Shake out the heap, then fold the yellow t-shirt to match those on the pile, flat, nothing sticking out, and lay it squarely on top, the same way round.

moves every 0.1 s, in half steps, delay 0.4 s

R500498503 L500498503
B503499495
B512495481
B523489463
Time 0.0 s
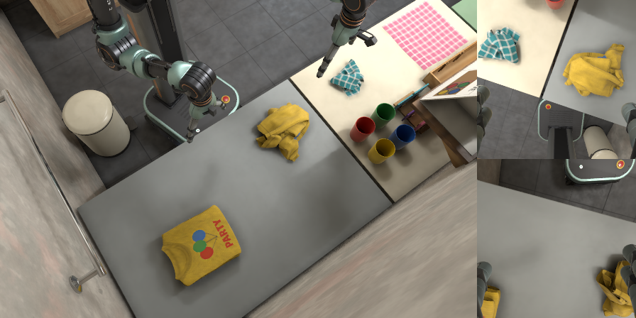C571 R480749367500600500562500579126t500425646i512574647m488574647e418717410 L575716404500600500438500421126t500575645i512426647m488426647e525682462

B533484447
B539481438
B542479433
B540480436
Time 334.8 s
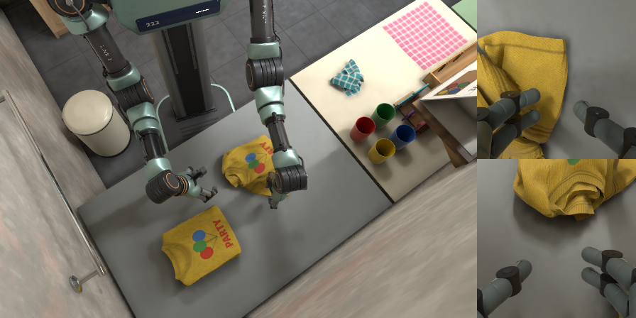C571 R478782327541587529558500419050t500466646i512533647m488533647e426738385 L533788321488599509494509401032t500525646i512476647m488476647e524721393

L499518504499500497500
L499514502499500497500t500497500i500503500m500502500
L499508504t500496499i500503499m500503499
L499504508501500498500t500491497i500507498m500507498
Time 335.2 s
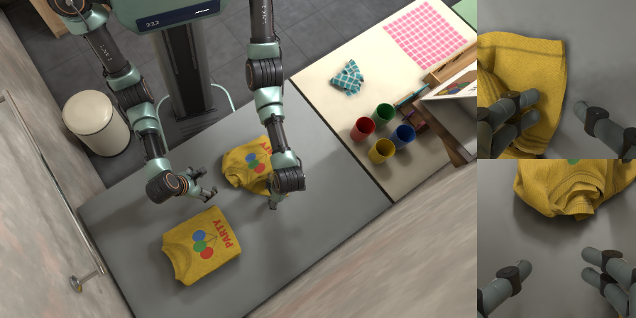C571 R478782327541587529558500419050t500466646i512533647m488533647e426738385 L533792321489599508494507400032t500525646i512476647m488476647e523722393

L500504513504500499500t500487496i500510497m500510497
hold
L499498508504502501500t500490497i500508498m500508498
L499498508504502499500t500492497i500508498m500508498
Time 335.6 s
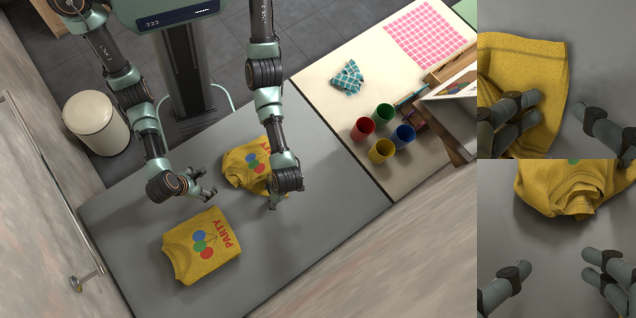C571 R478782327541587529558500419050t500466646i512533647m488533647e426738385 L533794320490599507494506400028t500523645i512478646m488478646e523722393

L499498508504500499500t500493498i500507499m500507499
L499498508504500499500t500495499i500506499m500506499
L499498508506500500500t500496500i500505500
L499498508506500500500t500495499i500505499m500505499
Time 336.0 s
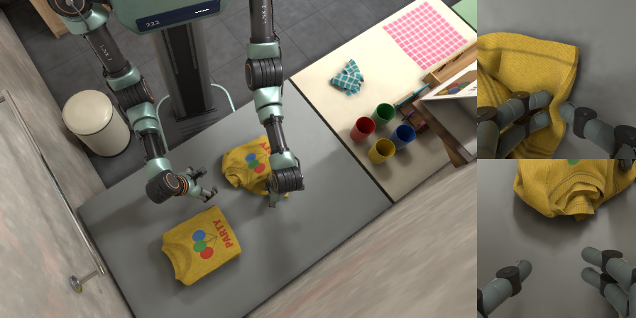C571 R478782327541587529558500419050t500466646i512533647m488533647e426738385 L533795322490599510493509401005t500510641i512488643m488488643e523722393

L499498508504500499500i500505499m500505499
L499498508t500494498i500506498m500506498
Lm500506498
Lt500493497i500506498
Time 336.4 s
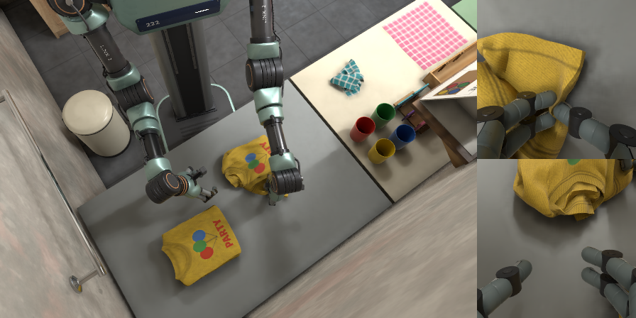C571 R478782327541587529558500419050t500466646i512533647m488533647e426738385 L533795323490599514493513401000t500506641i512492643m488492643e524721392

Li500507498m500507498
hold
hold
R497496501 L500480506498506499500t500489495i500509496m500509496
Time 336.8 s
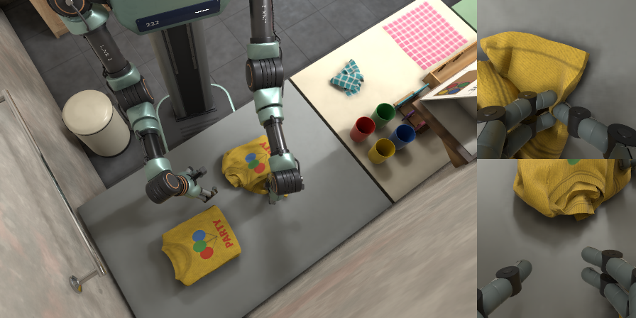C571 R478782327541587529558500419050t500466646i512533647m488533647e426738385 L533795324491598515493515401000t500506641i512493644m488493644e524721392

R494494500500502500500 L501462511494510498500t500484492i500513494m500513494
R492492499500504500500 L502452513492512498500t500484491i500514493m500514493
R491492501 L503452516492514498500t500484491
R493492502500502500500 L504452514492514498500
R494492500500502500500 L505456512490514499500
R494492500501504498500 L507468504486518504500
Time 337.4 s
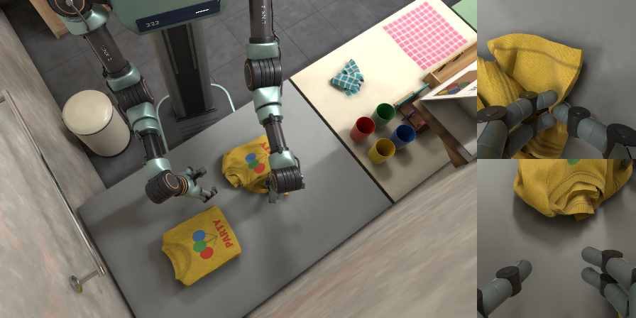C571 R478782327541587529558500419050t500466646i512533647m488533647e426738385 L533792325492599514490513401000t500505642i512493644m488493644e522723395

R494492500 L509480499484526510500
R493492502500502500500 L513486494484530512500
R494490500500502500500 L513488494482530509500
R492492499500504500500 L512486495480530508500
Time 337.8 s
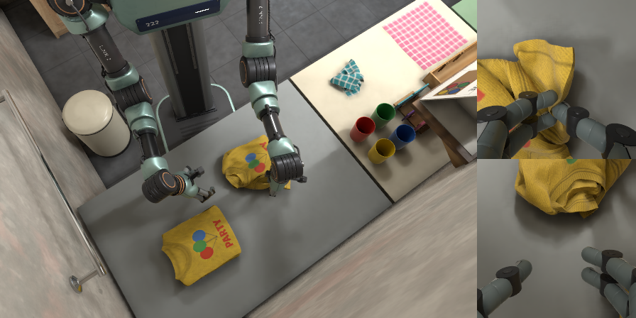C571 R476780326542587528556500417050t500466646i512533647m488533647e425738385 L534782327494600508481507402000t500505642i512493644m488494644e519728400

R492492499 L509484497480530508500
R491492501500502500500 L510480495479530508500t500484491
R494492500500502500500 L510480495479530506500
R494492500501504498500 L508480496480530504500
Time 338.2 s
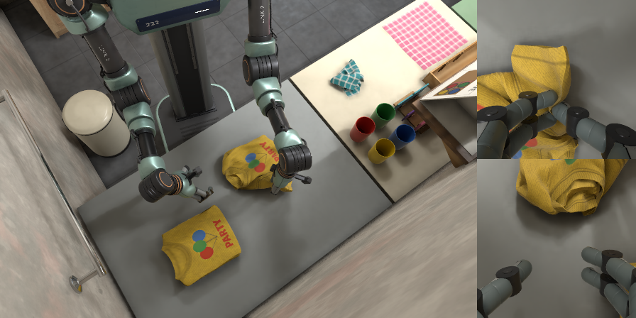C571 R475779326543586527555500416050t500466646i512533647m488533647e424738385 L536779326488599498462494408000t500505642i512493644m488494644e522731403

R494492500 L507478498480530504500i500515493
R492492499500502500500 L507476498478530503500
R492492499500502500500 L506476500479530502500
R492490499500504500500 L504476499477530501500m500515493
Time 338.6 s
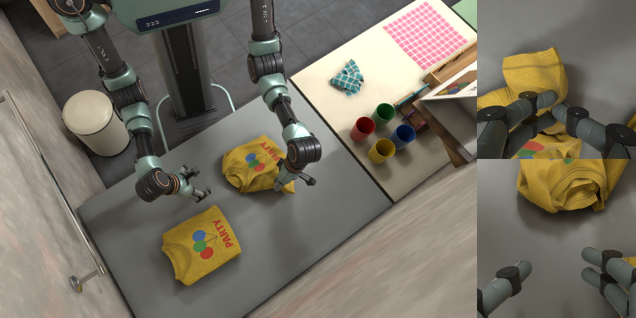C571 R474778326543586527553500415050t500466646i512533647m488533647e422739385 L538776324481597487444479420000t500504642i512493644m488494644e526733407

R493492502 L504474501477530499500
R493492502500502500500 L504472501477528499500
R491492501500502500500 L501472503477530499500
R492492499500504500500 L501472503478528497500
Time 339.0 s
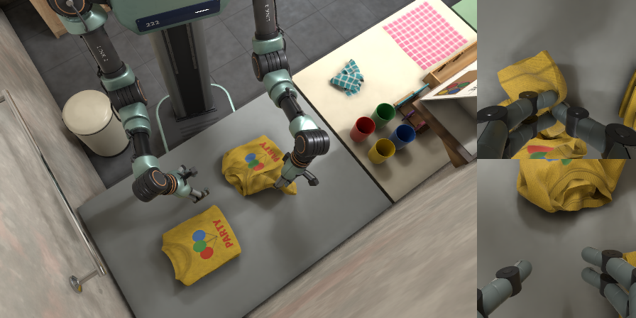C571 R472777325544586526551500414050t500466646i512533647m488533647e421739385 L539771323476594478429467438000t500504642i512493645m488494644e530734410

R494492500 L501472503478528497500
R494492500501502498500 L501470504478528497500
R494492500501502498500 L498470506478528497500
R492492499500504500500 L496468507477530495500
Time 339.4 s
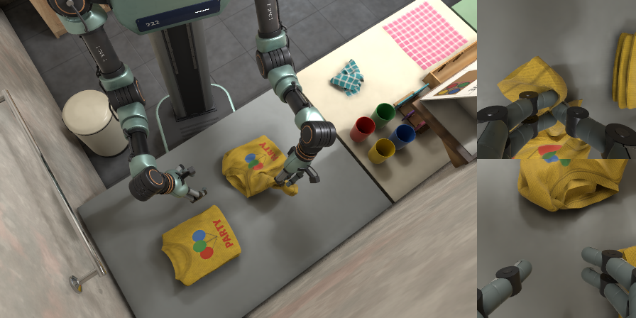C571 R471775325545586525550500413050t500466646i512533647m488533647e420739385 L540766323470590468418459461000t500505642i512493645m488494644e533736414

R491492501 L496468507477530495500
R491492501500502500500 L495468509477528495500
R494492500501502498500 L495470509477528495500
R494492500501504498500 L493468510477528493500
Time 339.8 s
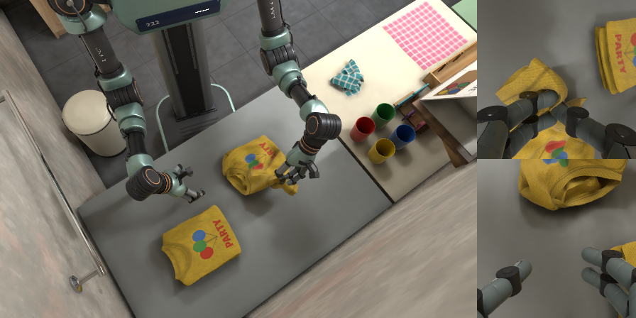C571 R470774325546585525548500412050t500466646i512533647m488533647e418740384 L540760323465585461411457484000t500504642i512494645m488494644e537737417

R492492499 L493468510477526493500
R492492499500502500500 L490468512477526493500t500484491
R492492499500502500500 L489468513475528492500
R494492500500504500500 L488466513475528492500
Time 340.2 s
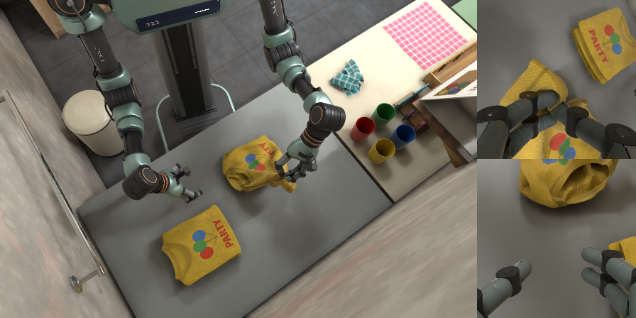C571 R468773324546585524546500411050t500466646i512533647m488533647e417740384 L539754324460580455409460510000t500504642i512494645m488494644e540737421

R492492499 L487466515475528492500
R492492499500502500500 L486466517476526490500
R492492499500502500500 L484468516476526490500
R494492500501504498500 L484466518475528492500
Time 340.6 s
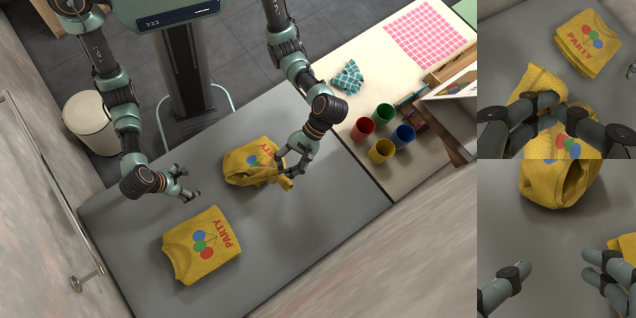C571 R467771324547585523544500410050t500466646i512533647m488533647e415740384 L537748326455574450411469534000t500504642i512494645m488494644e543738425

R493492502 L484468518475528492500
R491492501500502500500 L483468520476526490500
R492492499500502500500 L483470520478524491500
L487478515485516495500
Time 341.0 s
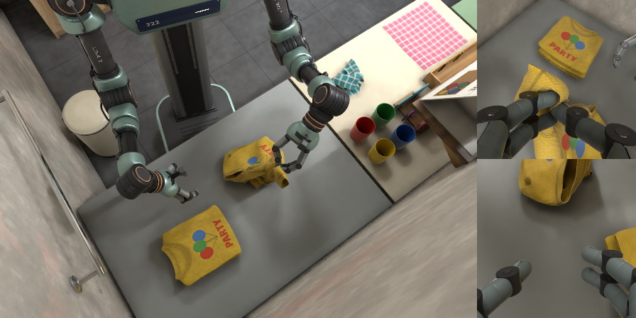C571 R466770324547585522543500409050t500466646i512533647m488533647e414740384 L535741329450568447418482554000t500504642i512494645m488494645e545738428

hold
R499498502
hold
hold
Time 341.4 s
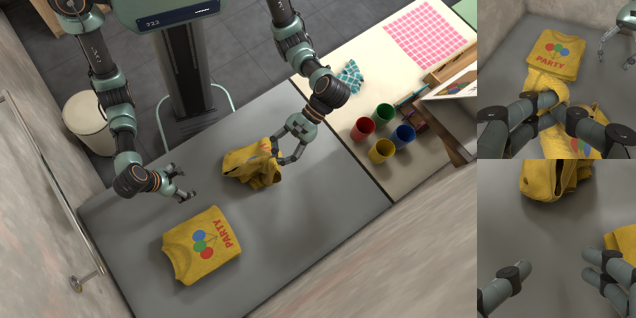C571 R464769323548585522541500409050t500466646i512533647m488533647e412740384 L531735332444562446429498570000t500504642i512494645m488494644e548738432

hold
hold
hold
R499496502 L499496502
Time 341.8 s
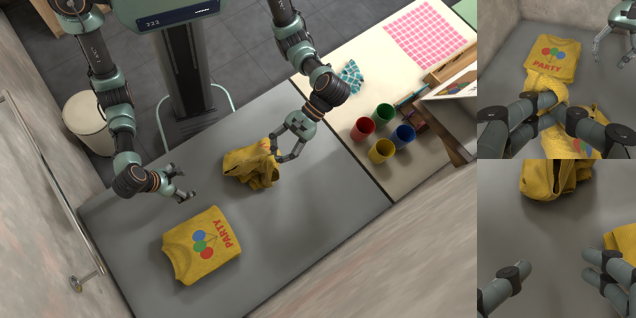C571 R464769323548585522541500409050t500466646i512533647m488533647e412740384 L531734333443561446431500573000t500504642i512494645m488494644e549738432

R499486502e500488500 L499486502e499488497
R499470502e500470500 L499470502e499470497
R499454502e501456498 L499454502e499456496
R497444501e501452496 L499444504e500452494
R497444501e501452496 L497442503e501452492
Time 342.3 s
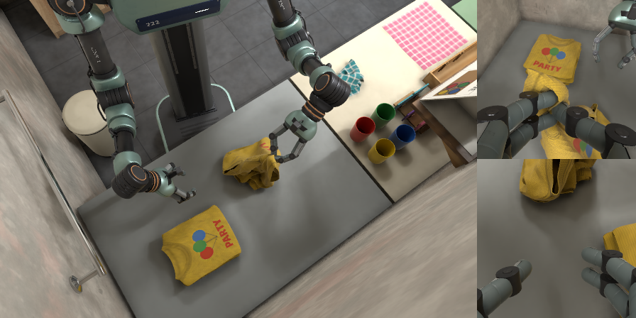C571 R464768323548585522541500409050t500466646i512533647m488533647e412740384 L531733333443561446431500572000t500504642i512494645m488494644e549737432

R497450501e501454498 L497450501e500454494
R499454502e501456498 L497454501e499456496
R499456502e501456498 L499456502e499456497
R499462502e500456500 L499460504e498458499
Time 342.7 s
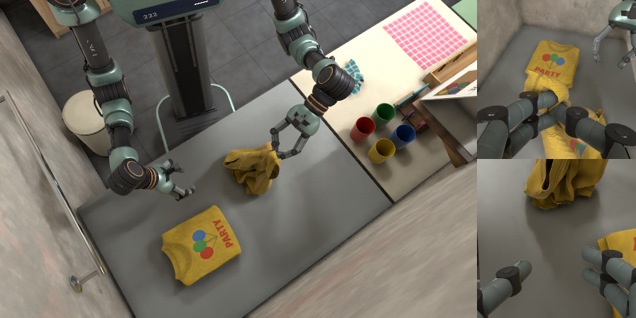C571 R464759323549585521541500409050t500466646i512533647m488533647e412733384 L531724333443561446431500572000t500504642i512494645m488494645e549730432

R499474502e499462502 L499472504e495462503
hold
hold
R499498502
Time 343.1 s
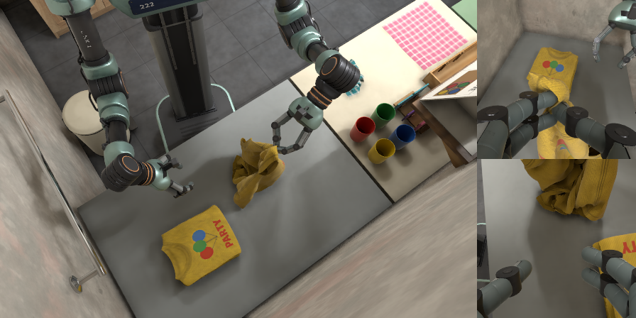C571 R464749323549585522541500409050t500466646i512533647m488533647e412724383 L531715333443561446431500572000t500504642i512494645m488494645e549721431

hold
hold
hold
hold
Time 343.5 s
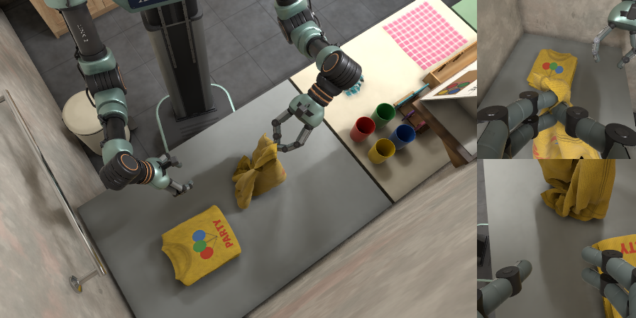C571 R464748323548585522541500409050t500466646i512533647m488533647e412719384 L531713333443561446431500572000t500504642i512494645m488494645e549716432

L499498502
hold
B499500504
B495501516
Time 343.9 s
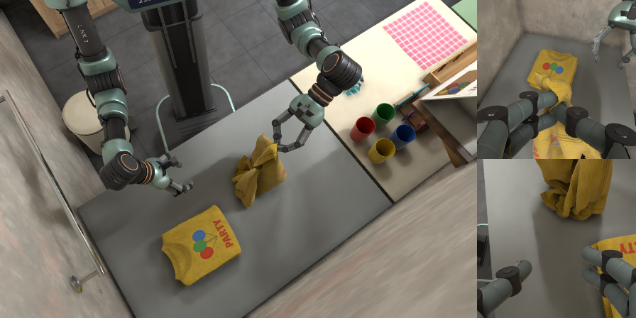C571 R464747323548585522541500409050t500466646i512533647m488533647e412719384 L531712333443561446431500572000t500504642i512494645m488494645e549716432

B490502534
B485503551
B482503561
B481503565
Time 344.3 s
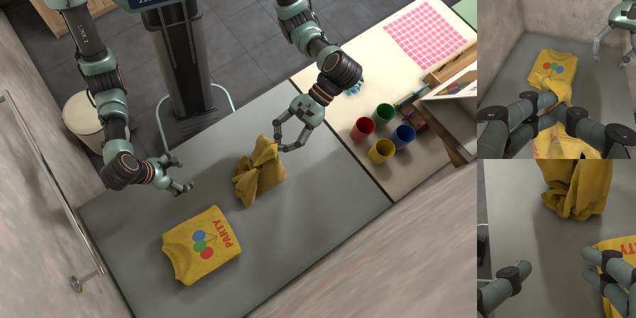C571 R465747323548585522541500409050t500466646i512533647m488533647e412719384 L532713334443561445430500572000t500504642i512494645m488494645e549716433

B483503560
B487503547
B492502529
hold
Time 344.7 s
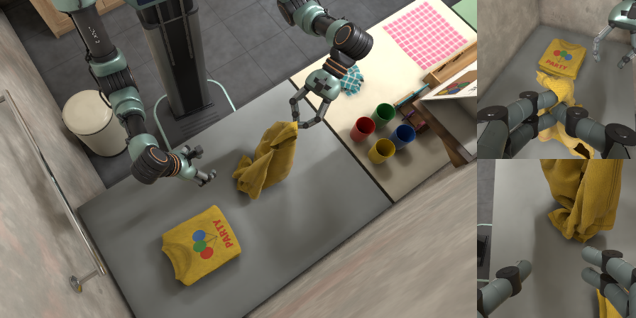C571 R482747333545585529554500416050t500466646i512533647m488533647e420719384 L547712353452561437421500561000t500504642i512494645m488494644e550716450

hold
hold
hold
R497496505
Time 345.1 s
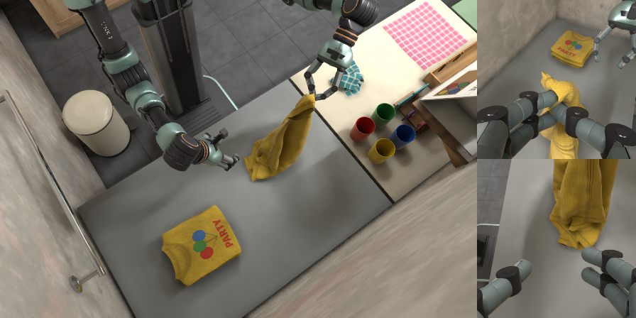C571 R495747342541585534564500423050t500466646i512533647m488533647e428719386 L557712370459561432414500551000t500504642i512494645m488494644e548716469

hold
hold
hold
hold
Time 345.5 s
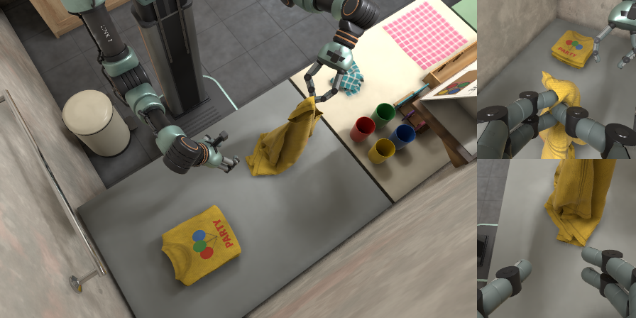C571 R495747341541585534564500423050t500466646i512533647m488533647e428719385 L557713368459561432414500551000t500504642i512494645m488494644e548716469

hold
hold
hold
hold
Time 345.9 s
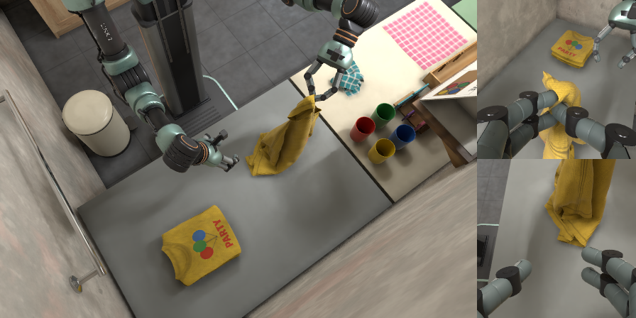C571 R495747341541585534564500423050t500466646i512533647m488533647e428719385 L557712369459561432414500551000t500504642i512494645m488494644e548716469

hold
hold
hold
hold
hold
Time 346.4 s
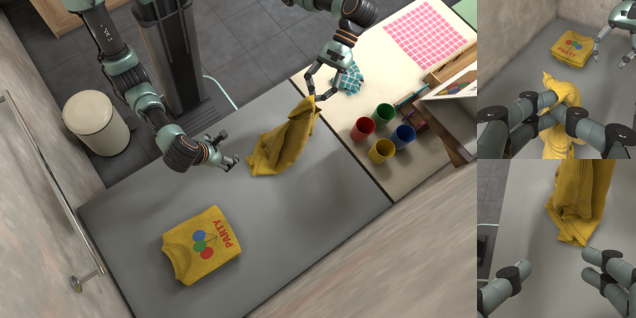C571 R495747341541585534564500423050t500466646i512533647m488533647e428719385 L557712369459561432414500551000t500504642i512494645m488494644e548716469

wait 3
R501504506501488491500 L496484499497500501500
R505508511503476485500 L492472497496500502500
R506510513503470481500 L489464495496502502500
R507508512503470481500 L489464495496502502500
R507508512503472478500 L489464495496502502500
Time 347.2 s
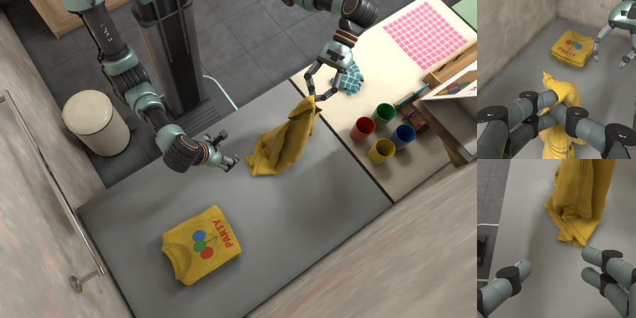C571 R495747341541585534564500423050t500466646i512533647m488533647e428719385 L557712369459561432414500551000t500504642i512494645m488494644e548716469

R507508512504474476500 L491466496496502502500
R504506512502474475500 L491466496496500502500
R504504512502474475500 L491466496495500504500
R503502509501476472500 L489464495495502504500
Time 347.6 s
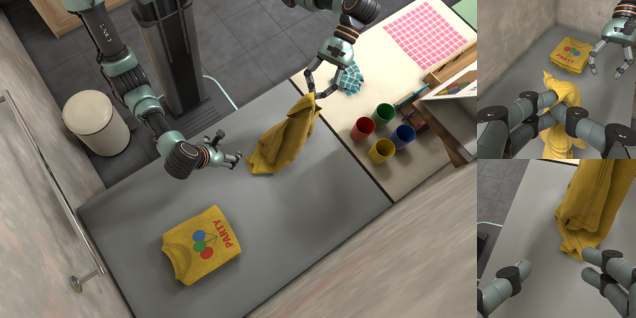C571 R497749344544579544577493436050t500466646i512533647m488533647e428718384 L555706367458559431415500552000t500504642i512494645m488494644e549715467

R503502509501478472500 L491464496496502502500
R503502509501478469500 L489464495494502501500
R504502508501480469500 L489466495494500501500
R501500506501482469500 L491466496495500504500
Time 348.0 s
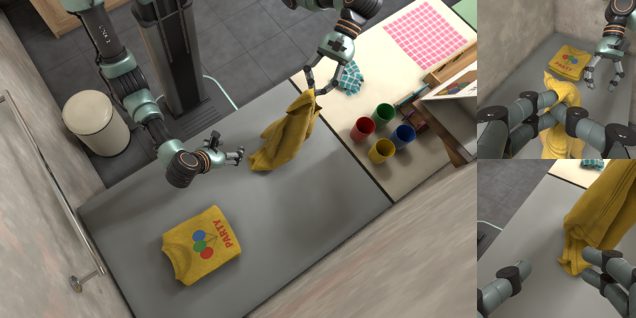C571 R498751346547570554585480451050t500466646i512533647m488533647e427718381 L553700366457556430415500552000t500504642i512494645m488494644e550714464

R501498506501484469500 L491466496
R502496504499486468500 L491466496496502502500
R502496501498488467500 L489466495494502501500
R500496500499488466500 L491464496495502504500
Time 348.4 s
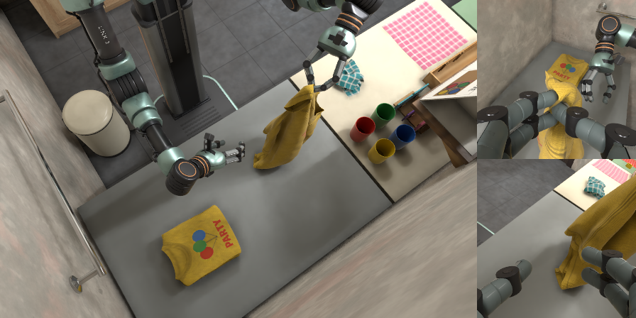C571 R499751348552559562585462464050t500466646i512533647m488533647e427717379 L552693365455553428415500553000t500504642i512494645m488494645e551713461

R500494500499490466500 L491464496495500504500
R501492498497492465500 L491466496496500502500
R499492497497494465500 L491466496496502502500
R499492494497496465500 L491466496496502502500
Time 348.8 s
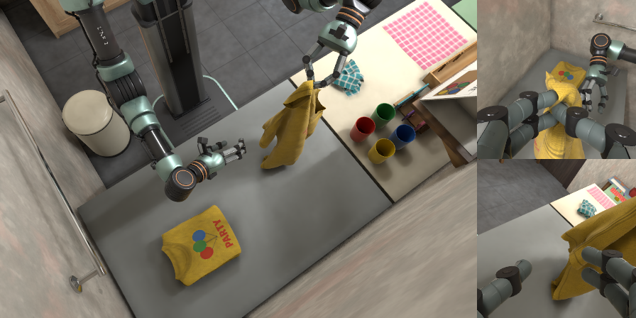C571 R500751348557547567578443473050t500466646i512533647m488533647e426716377 L550686363453550427416500554000t500504642i512494645m488494645e552712458

R498492492496498466500 L489466495496502502500
R498492492494502465500 L489464495494500501500
R497492491493504464500 L491464496495500504500
R496492488493504464500 L491466496495502504500
